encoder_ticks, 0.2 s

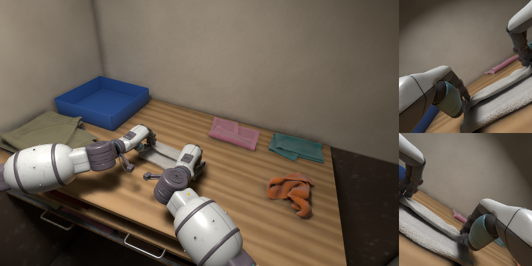R joints 55 29 -60 109 -24 -69 73, 770 -28 45, 63 -3 -78, 78 -4 63, 0, tips 23 45 153, 30 64 155, 8 62 155. L joints 48 46 -49 110 -14 -46 70, 787 182 47, 63 -6 -77, -77 8 -64, 0, tips 20 -48 152, 30 -68 154, 6 -65 154. Torso joints 515. Base. Camera 118 -246 683, 77 25 -58, 36 -93 9
2669,2380,1362,3283,1774,1260,2877,0,23,45,153,30,64,155,8,62,155,2599,2567,1487,3298,1886,1526,2839,0,20,-48,152,30,-68,154,6,-65,154,515,0,0,2048

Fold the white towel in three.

2667,2380,1361,3282,1770,1262,2879,0,26,81,137,28,38,143,7,49,148,2597,2567,1488,3296,1883,1530,2842,0,26,-79,138,29,-49,145,7,-53,148,515,0,0,2048
